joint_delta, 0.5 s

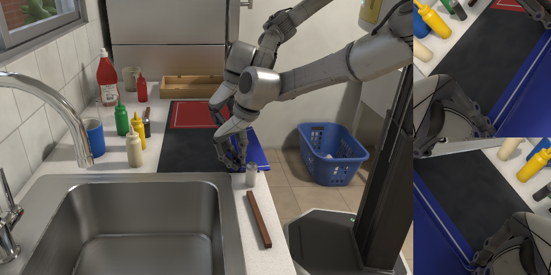R joints 56 -2 -76 74 38 -74 56, 530 212 936, -27 -17 -95, 80 50 -31, 0, tips 17 43 135, 26 56 136, 7 56 137, -11 51 132. L joints 24 77 -63 115 44 -47 50, 480 424 936, -31 4 -95, -94 14 31, 0, tips 17 -41 136, 25 -53 135, 6 -53 136, -11 -52 131. Torso joints 924. Base. Camera 431 1155 1400, 16 -87 -47, -98 -18 0

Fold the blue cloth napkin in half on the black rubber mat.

R488509495531485486515501t501514496i497490496m500493497r500501500 L497501501500496502502500t502484495i498508497m500505498r500499500 B500500500
